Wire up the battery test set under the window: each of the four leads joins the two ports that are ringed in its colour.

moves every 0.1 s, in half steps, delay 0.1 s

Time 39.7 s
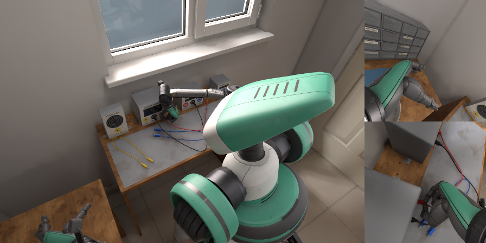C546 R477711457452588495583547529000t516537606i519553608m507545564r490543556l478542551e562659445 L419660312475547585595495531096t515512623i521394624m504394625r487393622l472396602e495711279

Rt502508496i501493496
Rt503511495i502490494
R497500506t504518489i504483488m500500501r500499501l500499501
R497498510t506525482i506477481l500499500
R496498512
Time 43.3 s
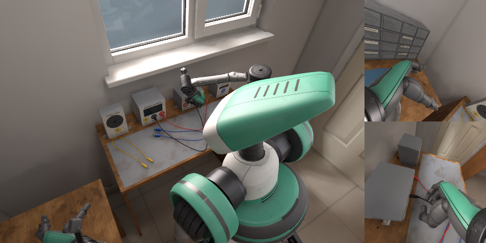C546 R519699480477594525595517525006t518531607i518562608m506543574r490540566l479539559e586638453 L418659312475547585595495531096t515512623i521394624m504394625r487393622l472396602e495711279

R581518558516508486500
R573526555514508486500
R564534549514508486500
R543544540512506490500
R522548529507504495500
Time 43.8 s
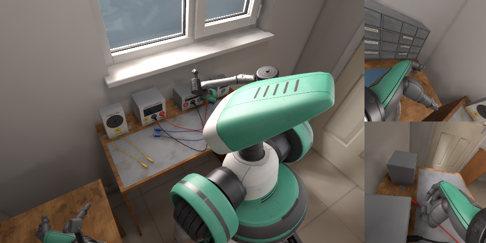C546 R539706495491592538598502519006t518531607i518562608m506543574r490540566l479539559e596640453 L419659312475547585595495531096t515512623i521394624m504394625r487393622l472396602e495712279

R508542517
R501530510
R497516504
R498506500
hold
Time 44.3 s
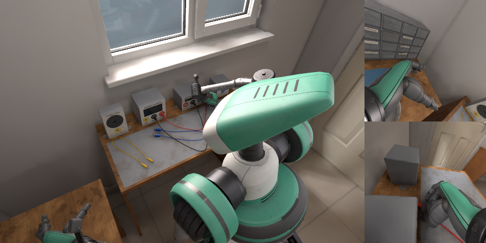C546 R540715498493591540598500517006t518531607i518562608m506543574r490540566l479539559e594644453 L419660312475547585595495531096t515512623i521394624m504394625r487393622l472396602e495712279

hold
R500508500
R498516500
R496522499
R498524500502502500500
R500522498
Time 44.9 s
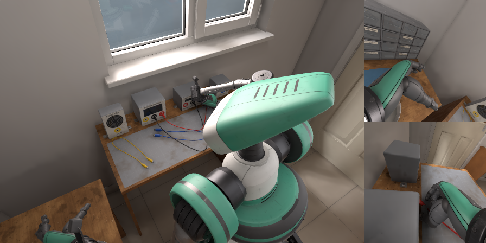C546 R540719498493591540598500517006t518531607i518562608m506543574r490540566l479539559e593646453 L418660312475547585595495531096t515512623i521394624m504394625r487393622l472396602e495712279

R500516498
hold
R500502500
Rt499500500
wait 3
Rt499503500i500497500
Rt500505500i501495500
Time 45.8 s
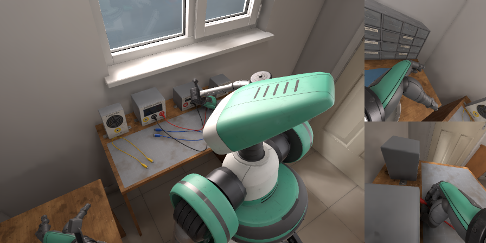C546 R540721498493591541599500517006t518532606i518562608m506543574r490540566l479539559e592647453 L419660312475547585595495531096t515512623i521394624m504394625r487393622l472396602e495712279

Ri501495500
Ri501495500
Ri500495500
Ri500495500
Rt500499499i500498499
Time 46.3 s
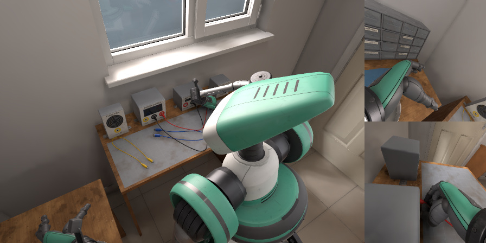C546 R540721498493591541599500517000t518536606i519555608m506543574r490540566l479539559e592647453 L419660312475547585595495531096t515512623i521394624m504394625r487393622l472396602e495712279

Rt500504498i501494497m500500498r500500498l500501499
Rt501509496i502491495m500500497r500500497l501500497
Rt501509496i502491495m500500497l501501497
R500500500t501509495m500500497r500500497
R503492496t500508496i500493496m500500497r500500497l500500498
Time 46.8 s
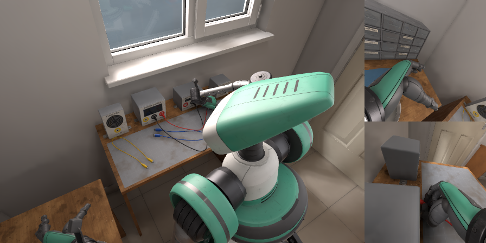C546 R539721498493591541599500517000t518537606i521553607m506543571r490540562l479540556e592647453 L418660312475547585595495531096t515512623i521394624m504394625r487393622l472396602e495712279

R503480490t500505498i499496498m500500497l500500498
R504468482500498502500t500504499m500500497r500500497l500500498
R504458474498494502500m500500497l500501498
R499450467494486499500m500500497r499501498l500501498
R489442460492480499500t501505498m500501498
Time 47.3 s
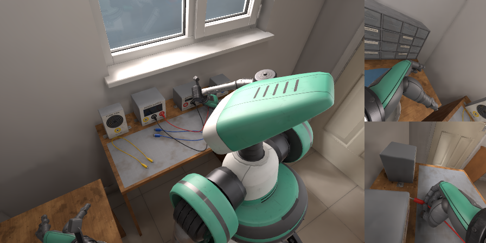C546 R540714494491591539598501520000t517537606i519553608m506543566r491540559l479540553e596645453 L418660312475547585595495531096t515512623i521394624m504394625r487393622l472396602e495712279

R473442450490474499500t501506497i501494497m500501498r500501498l500501499e510468497
R460448440488470498500t501507496l500501499
R447466430488468498500t501508496i501493496m500501498r500501499l500501499
R444484425488468498500t501505498i501495498
R444494427488470498500i501496498r499501499
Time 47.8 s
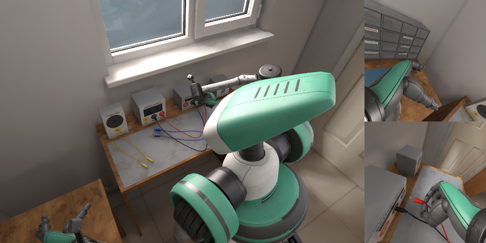C546 R530702477483595527589503545000t517537606i519553608m506545563r490542557l478542551e598638453 L419660312475547585595495531096t515512623i521394624m504394625r487393622l472396602e495711279

R449500434488472500500
R460518454490476501500i501495497m500500501r500501500
R471536474492480501500
R485540492494488499500
R494530503498494500500
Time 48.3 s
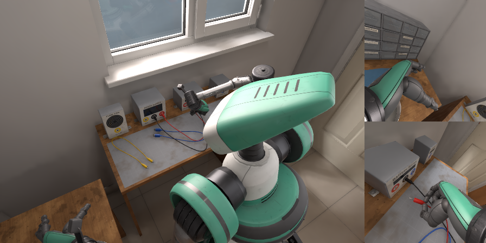C546 R519707464479597514577507563000t517537607i519553608m506545563r490543556l478542551e590639453 L418660312475547585595495531096t515512623i521394624m504394625r487393622l472396602e495711279

R497516504
hold
R502500500
hold
hold
